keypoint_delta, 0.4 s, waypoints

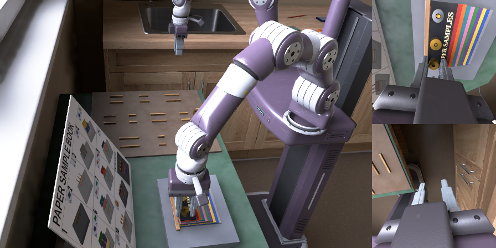R 18 613 1387, 0 100 -1, -19 1 98, 32. L 55 682 575, 0 100 0, 100 0 9, 26. Base. Camera 1555, 5 59 81, 100 -8 0

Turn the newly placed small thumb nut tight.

R500500500 L500499501476499535523499464 B500500500
